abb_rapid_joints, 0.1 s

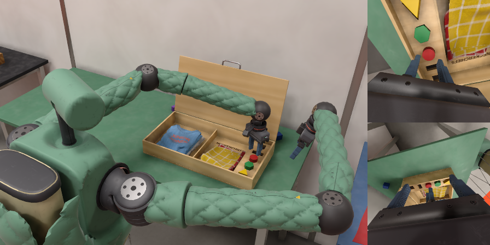R joints 109 72 -107 94 114 -84 -72, 752 -543 212, -1 34 -94, -100 -3 0, 100. L joints 101 -11 -109 66 109 -76 45, 776 -357 112, 0 0 -100, 46 89 0, 42. Torso joints 601. Base. Camera -533 -788 1172, 70 44 -56, 52 -85 0
T_ROB_R: MoveAbsJ [109.2,72.2,-106.9,93.6,114.1,-84.2,-72.3], vmax, fine, tool0;
T_ROB_R: g_MoveTo 99.8;
T_ROB_L: MoveAbsJ [101.0,-11.1,-108.8,65.6,108.7,-75.7,45.0], vmax, fine, tool0;
T_ROB_L: g_MoveTo 42.5;
Set_torso [601.4];
Set_base [0.0,0.0,0.0];

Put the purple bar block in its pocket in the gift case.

T_ROB_R: MoveAbsJ [109.2,72.2,-106.9,93.7,114.1,-84.2,-72.2], vmax, fine, tool0;
T_ROB_L: MoveAbsJ [101.8,-10.3,-108.1,66.5,108.8,-76.4,45.1], vmax, fine, tool0;
T_ROB_L: g_MoveTo 36.5;
Set_base [0.0,-0.1,0.0];
